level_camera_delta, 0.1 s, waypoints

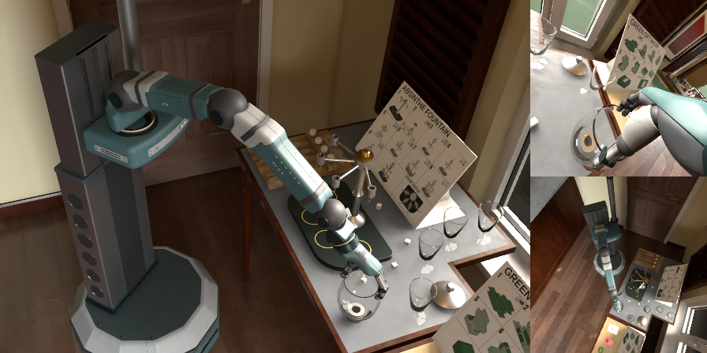R 298 1273 989, 0 100 0, 84 0 -55, 87, tips 16 -7 124, 21 94 126, 4 95 125. Base. Camera 1415, 2 67 74, 100 -4 0

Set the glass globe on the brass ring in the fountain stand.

R500500500500500500484t500527503i499479499m500487499
